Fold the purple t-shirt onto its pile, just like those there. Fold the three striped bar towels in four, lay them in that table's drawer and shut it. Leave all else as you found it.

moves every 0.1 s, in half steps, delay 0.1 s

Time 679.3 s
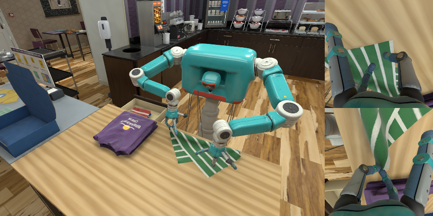C533 R511676457496599490403494476000t500496621i596500608m500509622r405500610e457613508 L561682388500600500458500409027t500520623i595500609m500480623r404500608e631615400

L476532495500480500500
L483540499500486500500
L488544500498488501500
L494538501498492501500
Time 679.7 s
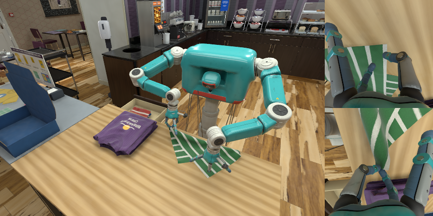C533 R511676457496599490403494476000t500496621i596500608m500509622r405500610e457613508 L556691387500600500469500405027t500520623i595500609m500480623r404500608e625620403

L498528501500494500500
L501512502
hold
L501498502
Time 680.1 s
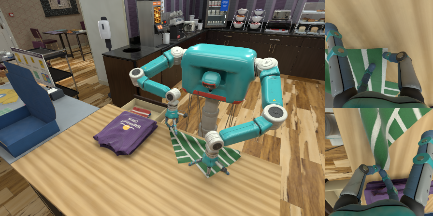C533 R511676457496599490403494476000t500496621i596500608m500509622r405500610e457613508 L556695387500600500472500404027t500520623i595500609m500480623r404500608e623622404

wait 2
L501500502
L501504502
L502506503
L504506502
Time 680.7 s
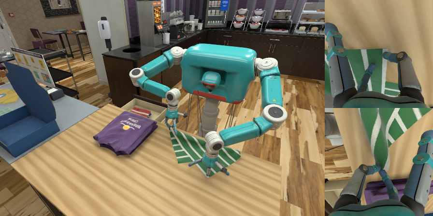C533 R511676457496599490403494476000t500496621i596500608m500509622r405500610e457613508 L556696387500600500472500404027t500520623i595500609m500480623r404500608e623622405

hold
hold
hold
L501498502
L501502502
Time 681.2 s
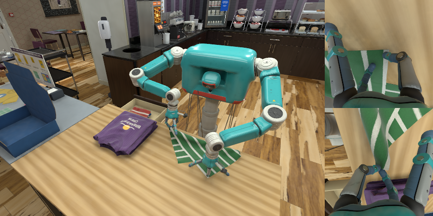C533 R511676457496599490403494476000t500496621i596500608m500509622r405500610e457613508 L556697387500600500472500404027t500520623i595500609m500480623r404500608e623623405

L501504502
L501504502
Lt500500501
hold
Lt500499500i500500499m500503499r501500501
Lt500495498i498500502m500509497r503500502
Lt500497499i496500503m500507498r504500504
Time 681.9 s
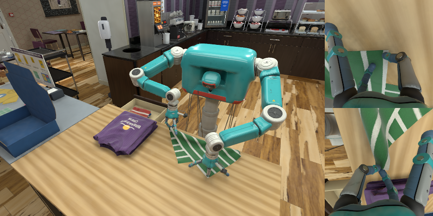C533 R511676457496599489403494476000t500496621i596500608m500509622r405500610e457613508 L556697387500600500472500404024t500518622i594500610m500481622r404500609e623623405

Li497500503m500504499r504500503
Lt500501501m500500501r504500503
Li498500501m500498501r505500504
Li499500500r502500502
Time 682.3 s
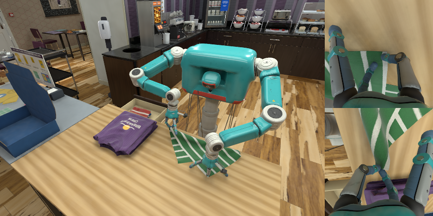C533 R511676457496599489403494476000t500496621i596500608m500509622r405500610e457613508 L556697387500600500472500404016t500516621i590500614m500486621r410500613e623623405

Lm500498501r500500501
Lt500502501i502500499m500498501r499500499
Lt500490500m500507499r499500499
hold
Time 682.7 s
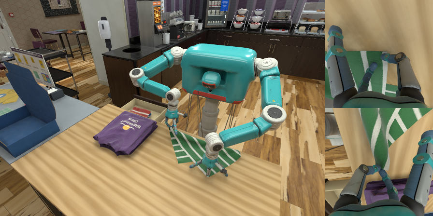C533 R511676457496599489403494476000t500496621i596500608m500509622r405500610e457613508 L556697387500600500472500404014t500514622i592500612m500487622r411500615e623623405

Lt500488498m500508498
Lt500491497m500509497
Lm500509497
hold
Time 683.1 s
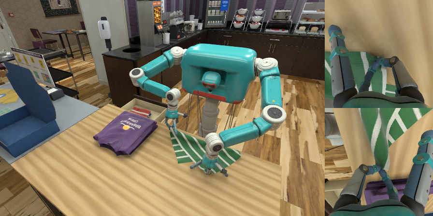C533 R511676457496599489403494476000t500496621i596500608m500509622r405500610e457613508 L556697387500600500472500404000t500503620i591500613m500494621r412500615e623623405

L501500502
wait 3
R500492500501498502500 L501486502
R499484498 L504468502
R500476496500496500500 L504450502499500503500
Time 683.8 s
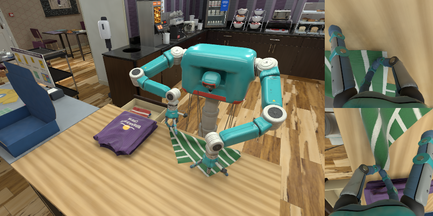C533 R511675457495599490403493475000t500496621i596500608m500509622r405500610e457612507 L557695387500600500472500404000t500503621i591500613m500494621r412500615e624622404

R497470495498494501500 L504440502
R496472493499494503500 L504448500498500501500
R498484497499496503500 L503472501
hold
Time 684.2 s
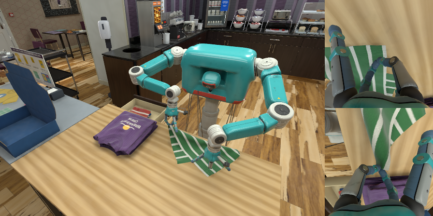C533 R510671455495599489405492471000t500496621i596500608m500509622r405500610e457609506 L557685387499600499472499404000t500503621i591500613m500494621r412500615e627617402

L501498502
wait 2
L500500504500498500500t500507502i504500497m500494502r494500495
L500504507t500515502m500486502
L499508510500496500500t500514501m500485501
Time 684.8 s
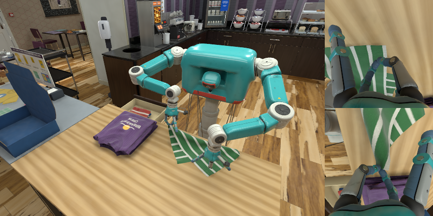C533 R510671455495599489405492471000t500496621i596500608m500509622r405500610e457609506 L557686388499600499473499404002t500507622i592500612m500492622r411500614e627618402

L497510511500494500500t500512501i503500497
L498512508500494500500i503500497
L499512505502496499500i503500497m500497501
L500512504502496499500i502500498
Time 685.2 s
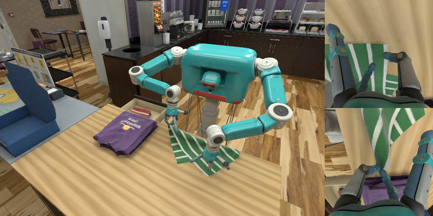C533 R510671455495599489405492471000t500496621i596500608m500509622r405500610e457609506 L557688389499600500476499403028t500521623i593500611m500480623r409500613e626619403

L499512503500496500500r497500498
L499512503
L499512503500498500500i502500498r497500497
L501512502r496500496
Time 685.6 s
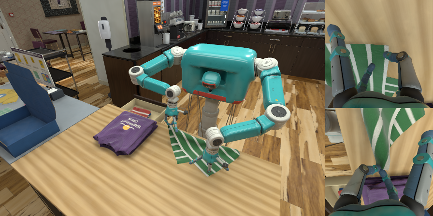C533 R510671455495599489405492471000t500496621i596500608m500509622r405500610e457609506 L556692390500600500478500402031t500522623i592500612m500478624r407500612e625621404

L503510501i502500498
L501508502i502500498
L501504502i502500498r499500499
hold
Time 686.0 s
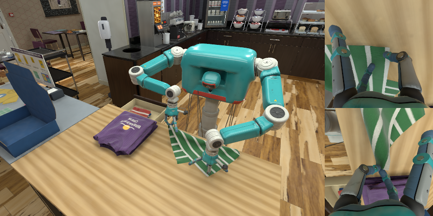C533 R510671455495599489405492471000t500496621i596500608m500509622r405500610e457609506 L556695390500600500479500402031t500522623i591500613m500478624r404500608e625622404

hold
Li504500497
hold
L501498502
L500502500i503500497
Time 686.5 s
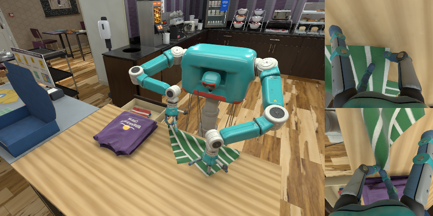C533 R510671455495599489405492471000t500496621i596500608m500509622r405500610e457609506 L556695390500600500479500402031t500522623i593500612m500478624r404500608e625622404

L500504500i503500497
L501504502i503500497
L501504502497500499500
hold
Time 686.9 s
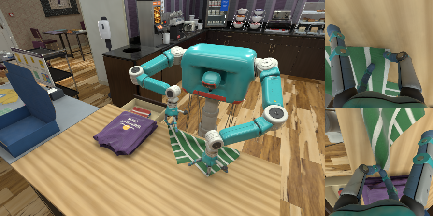C533 R510671455495599489405492471000t500496621i596500608m500509622r405500610e457609506 L556696390500600500479500402031t500522623i593500611m500478624r404500608e624623405

hold
hold
L499498503
L499502503
L501504502
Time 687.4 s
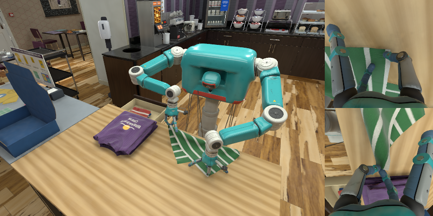C533 R510671455495599489405492471000t500496621i596500608m500509622r405500610e457609506 L556697390500600499479499402030t500522623i593500611m500478623r404500608e624623405

L503504501
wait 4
Lt500501500
Lm500499500
hold
hold
hold
L501504502t500497500m500503500
Lt500496500m500504500
L503504501
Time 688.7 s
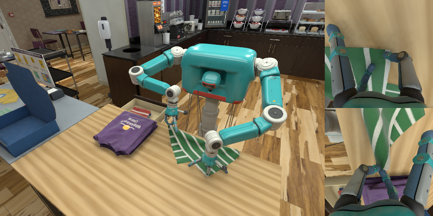C533 R510671455495599489405492471000t500496621i596500608m500509622r405500610e457609506 L556697390500600499479499402028t500520623i593500611m500479623r404500608e624623405

Lt500496501m500504501
Lt500497501
Lt500496501m500504501
Lt500495500m500505500
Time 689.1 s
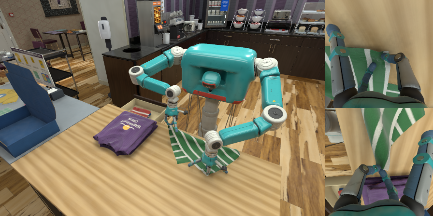C533 R510671455495599489405492471000t500496621i596500608m500509622r405500610e457609506 L556697390500600499479499402018t500515623i593500611m500483623r404500608e624623405

Lt500495500m500505500
Lt500495500m500505500
Lt500496500m500504500
Lt500496500m500504500
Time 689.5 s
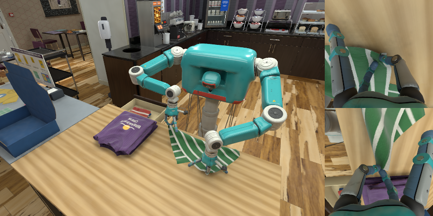C533 R510671455495599489405492471000t500496621i596500608m500509622r405500610e457609506 L556697390500600499479499402006t500509623i593500611m500489623r404500608e624623405

Lt500496500m500504500
Lt500496500m500504500
Lt500496501m500504501
Lt500496500m500504500
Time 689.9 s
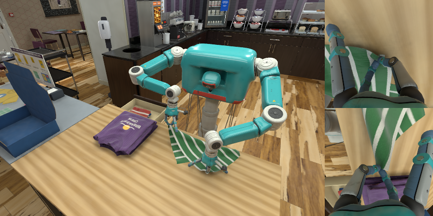C533 R510671455495599489405492471000t500496621i596500608m500509622r405500610e457609506 L556697390500600499479499402000t500504623i593500611m500493623r404500608e624623405

L503504501t500495500m500506502
Lm500507501
L503506501t500496498
L503506501t500485491i501500499m500519489r502500502
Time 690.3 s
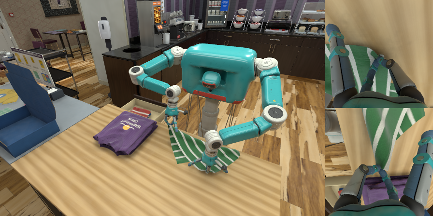C533 R510670456494599489405491471000t500496621i596500608m500509622r405500610e457609506 L556696390500600499479499402000t500504626i594500611m500496626r404500608e624623405

Lt500475483i499500501m500532476r503500503
L503506501t500471477i496500503m500539465r505500504
L503504501i495500504m500539466r505500504
Lt500472478i495500504r505500504
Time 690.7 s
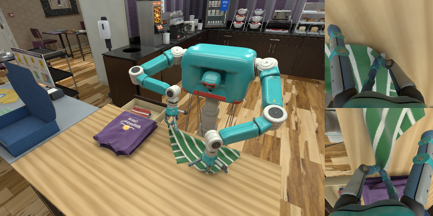C533 R510671456495599489405492471000t500496621i596500608m500509622r405500610e457609506 L556696390500600499479499402000t500502624i591500613m500496626r408500612e624623405

Li495500504r505500504
Lr506500504
Lr506500504
Lr506500504
